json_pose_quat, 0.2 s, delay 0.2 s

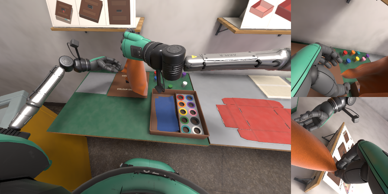R 507 109 394, 98 15 -10, -15 99 1, 0, tips 11 43 124, 20 48 125, 3 52 126, -12 47 121, -28 49 110. L 556 235 240, 3 -90 -44, -99 -8 9, 49, tips 15 -16 124, 21 -79 125, 4 -81 125, -13 -82 121, -28 -84 109. Base. Head 8 46. Camera 120 11 560, 62 10 -78, 14 -99 -1
{"right": {"position": [0.507, 0.109, 0.394], "rotation": [0.669, -0.051, 0.740, 0.053], "gripper": 0.000, "thumb": [0.011, 0.043, 0.124], "index": [0.020, 0.048, 0.125], "middle": [0.003, 0.052, 0.126], "ring": [-0.012, 0.047, 0.121], "little": [-0.028, 0.049, 0.110]}, "left": {"position": [0.556, 0.235, 0.240], "rotation": [0.387, 0.638, -0.559, 0.362], "gripper": 0.049, "thumb": [0.015, -0.016, 0.124], "index": [0.021, -0.079, 0.125], "middle": [0.004, -0.081, 0.125], "ring": [-0.013, -0.082, 0.121], "little": [-0.028, -0.084, 0.109]}, "base": [0.000, 0.000, 0.000], "head": [0.140, 0.803]}

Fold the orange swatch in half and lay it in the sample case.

{"right": {"position": [0.507, 0.110, 0.395], "thumb": [0.017, 0.063, 0.117], "index": [0.019, 0.037, 0.120], "middle": [0.004, 0.045, 0.123]}, "left": {"position": [0.558, 0.202, 0.223], "rotation": [0.387, 0.638, -0.559, 0.363], "gripper": 0.050, "thumb": [0.015, -0.013, 0.124], "index": [0.021, -0.080, 0.125], "middle": [0.004, -0.080, 0.125], "ring": [-0.013, -0.080, 0.121], "little": [-0.028, -0.082, 0.109]}, "head": [0.141, 0.803]}
